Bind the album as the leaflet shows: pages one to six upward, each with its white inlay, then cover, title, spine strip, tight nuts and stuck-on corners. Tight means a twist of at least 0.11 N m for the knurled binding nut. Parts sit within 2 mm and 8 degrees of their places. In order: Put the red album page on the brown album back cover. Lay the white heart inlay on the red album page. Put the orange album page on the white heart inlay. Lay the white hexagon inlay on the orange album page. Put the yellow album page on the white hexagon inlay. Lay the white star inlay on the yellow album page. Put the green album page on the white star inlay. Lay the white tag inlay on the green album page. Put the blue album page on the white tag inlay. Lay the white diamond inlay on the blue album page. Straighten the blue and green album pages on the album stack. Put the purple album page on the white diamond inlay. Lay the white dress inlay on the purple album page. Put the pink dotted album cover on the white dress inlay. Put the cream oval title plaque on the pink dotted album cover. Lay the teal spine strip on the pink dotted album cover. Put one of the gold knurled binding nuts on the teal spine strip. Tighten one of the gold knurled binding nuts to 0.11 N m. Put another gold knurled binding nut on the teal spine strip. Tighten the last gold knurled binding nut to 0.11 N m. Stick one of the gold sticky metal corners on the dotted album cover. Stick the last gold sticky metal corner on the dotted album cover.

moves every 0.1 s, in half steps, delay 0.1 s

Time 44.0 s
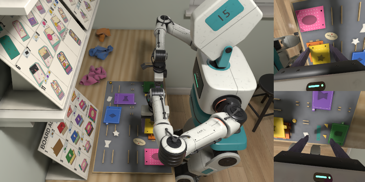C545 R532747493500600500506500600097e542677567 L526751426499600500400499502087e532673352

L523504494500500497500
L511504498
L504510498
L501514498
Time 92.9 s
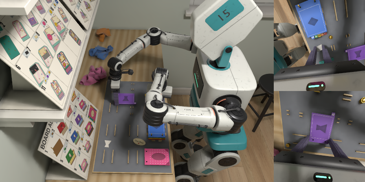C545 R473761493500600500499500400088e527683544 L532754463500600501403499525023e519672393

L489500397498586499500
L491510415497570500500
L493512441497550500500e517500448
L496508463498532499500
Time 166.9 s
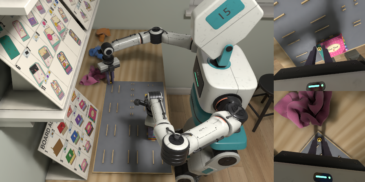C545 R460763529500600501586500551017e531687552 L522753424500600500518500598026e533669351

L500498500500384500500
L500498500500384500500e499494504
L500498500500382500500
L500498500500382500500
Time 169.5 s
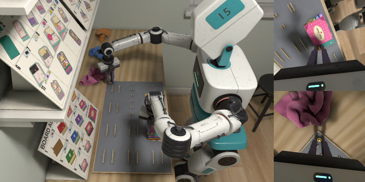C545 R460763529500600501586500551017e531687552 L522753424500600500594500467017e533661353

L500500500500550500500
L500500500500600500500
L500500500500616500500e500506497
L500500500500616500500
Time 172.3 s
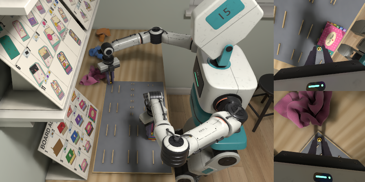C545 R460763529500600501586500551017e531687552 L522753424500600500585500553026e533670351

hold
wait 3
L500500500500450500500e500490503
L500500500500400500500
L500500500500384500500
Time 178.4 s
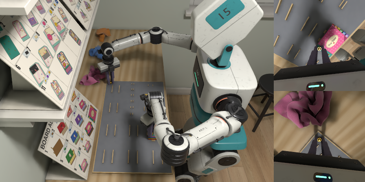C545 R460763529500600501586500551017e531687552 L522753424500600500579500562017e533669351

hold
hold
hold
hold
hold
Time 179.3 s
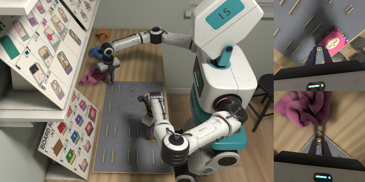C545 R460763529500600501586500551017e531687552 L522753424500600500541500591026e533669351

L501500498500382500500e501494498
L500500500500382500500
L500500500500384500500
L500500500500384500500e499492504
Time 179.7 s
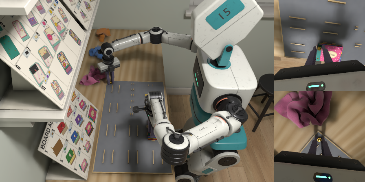C545 R460763529500600501586500551017e531687552 L522753424500600500454500589026e533668352

L500500500500382500500
L500500500500382500500
L500500500501382498500e500496503
L500500500500382500500
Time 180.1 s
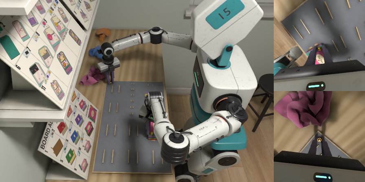C545 R460763529500600501586500551017e531687552 L522753424500600500402500519026e533667352

L500500500500384500500
L500500500500384500500e500492503
L500500500500382500500
L500500500500382500500
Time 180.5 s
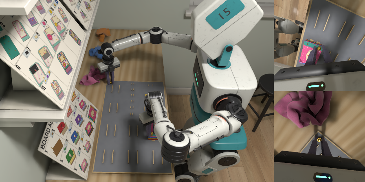C545 R460763529500600501586500551017e531687552 L522753424500600500417500444026e533666352

L502500501500384500500e500496500
L500500500500384500500
L500500500500382500500e502490501
L500500500501382498500
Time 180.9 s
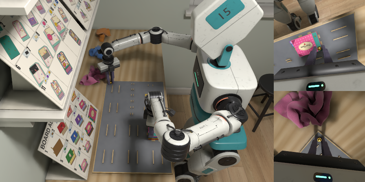C545 R460763529500600501586500551017e531687552 L522753424500600500503500400026e533664353

L500500500500384500500
L500500500500382500500e500490503
L500500500500382500500
L500500500502392501474
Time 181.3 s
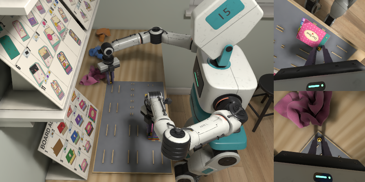C545 R460763529500600501586500551017e531687552 L522753424500600500580500440026e533663353

L500500500502432501500
L500500500500476500500
hold
hold
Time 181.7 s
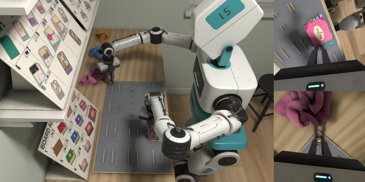C545 R460763529500600501586500551017e531687552 L522753424500600500594500467017e533663353

hold
L500500500500550500500e501498498
L500500500500600500500
L500500500500616500500
L500500500500616500500e499504502
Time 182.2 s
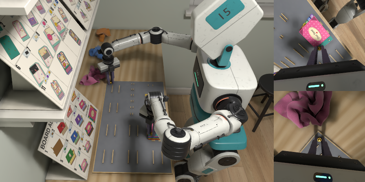C545 R460763529500600501586500551017e531687552 L522753424500600500568500427017e533664353

L500500500500618500500
L500500500500618500500
L500500500500618500500e499504502
L500500500500618500500
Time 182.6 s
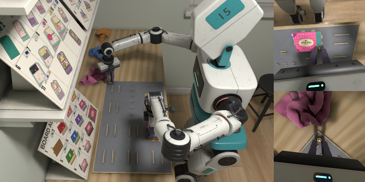C545 R460763529500600501586500551017e531687552 L522753424500600500485500401017e533665352

L500500500500618500500
L500500500500616500500e499504502
L500500500500616500500
L500500500500618500500
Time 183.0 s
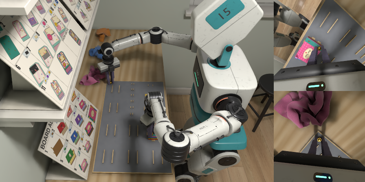C545 R460763529500600501586500551017e531687552 L522753424500600500414500450017e533666352

L500500500500618500500e499502502
L500500500500618500500
L500500500500618500500
L500500500500616500500e500506497
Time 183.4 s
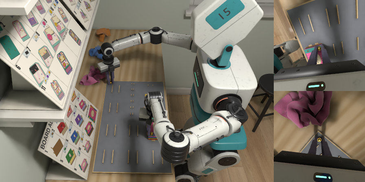C545 R460763529500600501586500551017e531687552 L522753424500600500407501537017e533668352

L500500500500616500500
L500500500500618500500e500500500
L500500500500618500500
L500500500500618500500
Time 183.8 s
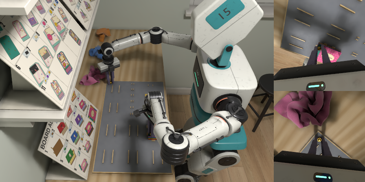C545 R460763529500600501586500551017e531687552 L522753424500600499470501596017e533668352

L500500500500618500500e500502500
L500500500500616500500
L500500500500616500500
L500500500500610500510e500502500
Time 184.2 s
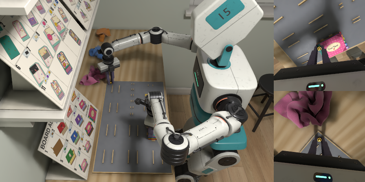C545 R460763529500600501586500551017e531687552 L522754424500600500556500583017e533670351

L500500500500568500509
L500500500500524500500
hold
hold
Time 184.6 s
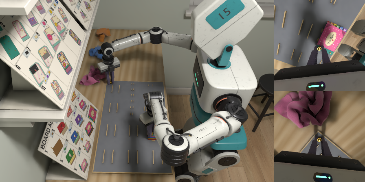C545 R460763529500600501586500551017e531687552 L522754424500600500585500553027e533669351

hold
hold
hold
L500500500500452500500
L500500500500406500500e500496500
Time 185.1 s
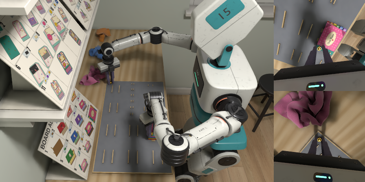C545 R460763529500600501586500551017e531687552 L522754424500600500576500565026e533669351

L499500502500390500500
L499500502500390500500
L500500500500390500500e501494498
L501500498500390500500
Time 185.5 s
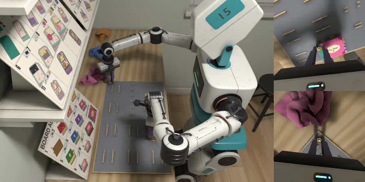C545 R460763529500600501586500551017e531687552 L522754424500600500503500600026e533669352

L501500498500390500500
L500500500500388500500e500496500
L500500500500388500500
L500500500500390500500e500490503
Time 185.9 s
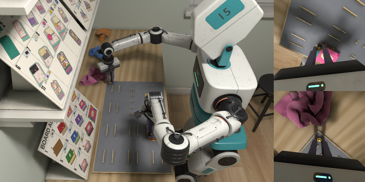C545 R460763529500600501586500551017e531687552 L522753424500600500427500568026e533668352

L500500500500390500500
L500498500500390500500
L500500500500390500500e499494504
L500500500500390500500
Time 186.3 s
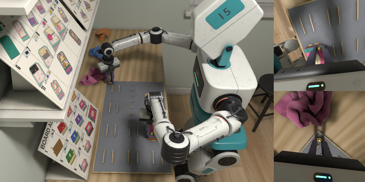C545 R460763529500600501586500551017e531687552 L522753424500600500400500491026e533666352

L500500500500388500500
L500500500500388500500e501494498
L500500500501390498500
L502500501501390498500
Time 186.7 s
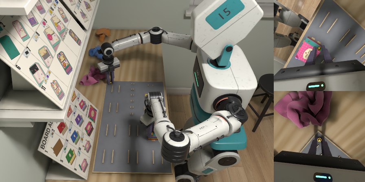C545 R460763529500600501586500551017e531687552 L522753424500600500441500419026e533666352

L500500500500390500500e500492503
L500500500500390500500
L500500500500390500500
L500500500500388500500e500492503
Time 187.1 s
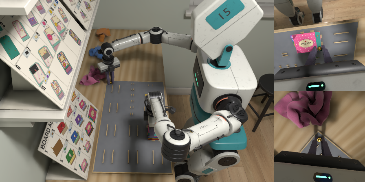C545 R460763529500600501586500551017e531687552 L522753424500600500511500401026e533665352

L500500500500388500500
L500500500500390500500
L500500500500390500500e500490503
L500500500500398500474
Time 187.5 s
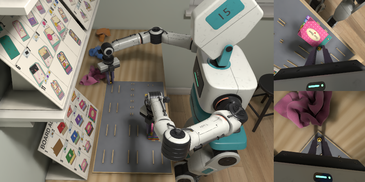C545 R460763529500600501586500551017e531687552 L522754424500600500582500442026e533664353

L500500500500436500500
hold
hold
L500500500502500501500
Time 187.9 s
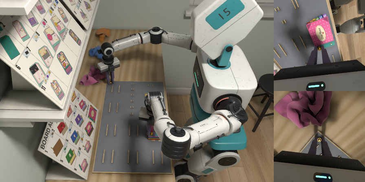C545 R460763529500600501586500551017e531687552 L522754424500600500598500478017e533662353

hold
L500500500500500500500
hold
hold
L500500500500548500500
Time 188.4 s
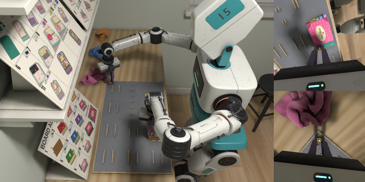C545 R460763529500600501586500551017e531687552 L522754424500600500598500478017e533662353

L500500500500598500500e500502500
L500500500500614500500
L500500500500614500500
L500500500500614500500e500506497
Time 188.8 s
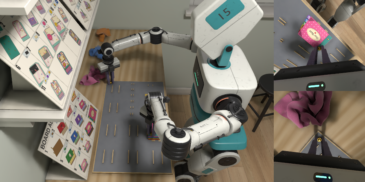C545 R460763529500600501586500551017e531687552 L522754424500600500561500421017e533664352

L500500500500614500500
L500500500500614500500
L500500500500616500500e499502502
L500500500500616500500
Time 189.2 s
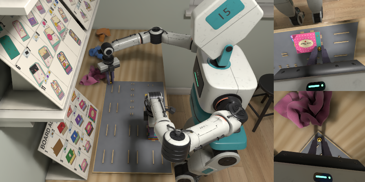C545 R460763529500600501586500551017e531687552 L522754424500600500490500401017e533665352

L500500500500614500500
L500500500500614500500e500504497
L500500500500614500500
L500500500500614500500
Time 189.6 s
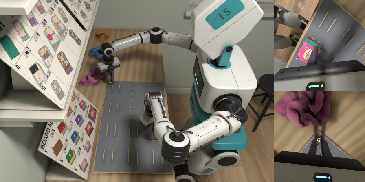C545 R460763529500600501586500551017e531687552 L522754424501600500411501454017e533666352

L500500500500616500500e499502502
L500500500500616500500
L500500500502614501500
L500500500502614501500e501502498
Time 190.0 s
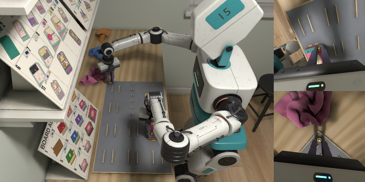C545 R460763529500600501586500551017e531687552 L522754424501600499404501529017e533667352

L500500500500614500500
L500500500500616500500
L500500500500616500500e500504500
L500500500500616500500
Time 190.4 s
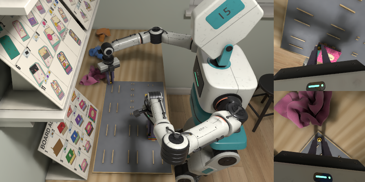C545 R460763529500600501586500551017e531687552 L522754424500600500460500592017e533668352

L500500500500616500500
L500500500500614500500e500500500
L500500500500612500500
L500500500500600500500
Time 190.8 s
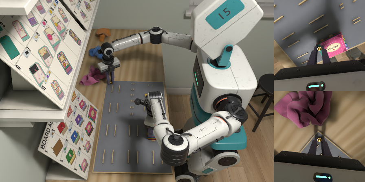C545 R460763529500600501586500551017e531687552 L522754424500600500554500584017e533669352

L500500500500584500500
L500500500500560500500e501496498
L500500500500536500500
L500500500500518500500
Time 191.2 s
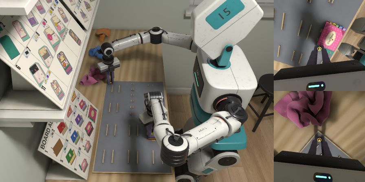C545 R460763529500600501586500551017e531687552 L522754424500600500589500546017e533669351

L500500500500508500500
L500500500500504500500
hold
hold
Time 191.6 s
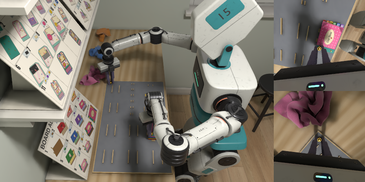C545 R460763529500600501586500551017e531687552 L522754424500600500593500538016e533669351

L500500500500500500510
hold
hold
hold
hold
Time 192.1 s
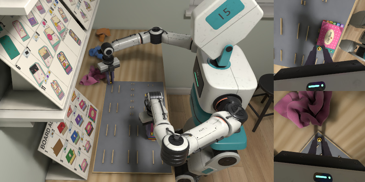C545 R460763529500600501586500551017e531687552 L522754424500600500593500538026e533669351

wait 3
L500500500500458500500
L500500500500416500500
L500500500500402500500e500496500
L500500500500402500500
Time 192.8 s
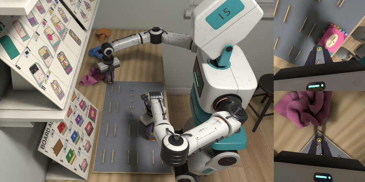C545 R460763529500600501586500551017e531687552 L522754424500600500563500578026e533669351

L500500500500402500500
L500500500500400500500e501494498
L500500500500400500500
L500500500500402500500
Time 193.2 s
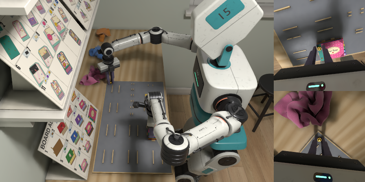C545 R460763529500600501586500551017e531687552 L522754424500600500492500600026e533668351

L500500500500402500500e499496504
L500500500500408500473
L500500500500442500500
hold
